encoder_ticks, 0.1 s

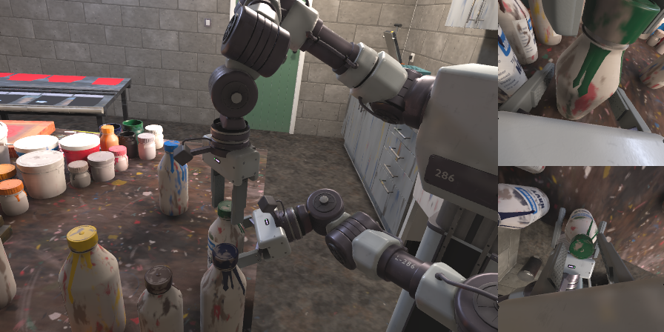R joints -52 140 52 106 -71 24 153, 492 -281 160, -1 0 -100, -4 -100 0, 53. L joints 62 -9 -101 92 16 -70 70, 506 -291 71, 76 -52 -39, -56 -83 0, 90. Torso joints 750. Camera 792 103 497, -60 -67 -44, -77 64 7
1458,3645,2635,3254,1242,2324,3789,53,2750,1941,894,3093,2235,1251,2839,90,750

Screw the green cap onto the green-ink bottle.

1458,3644,2636,3259,1242,2318,3797,53,2750,1940,892,3093,2237,1249,2840,90,750
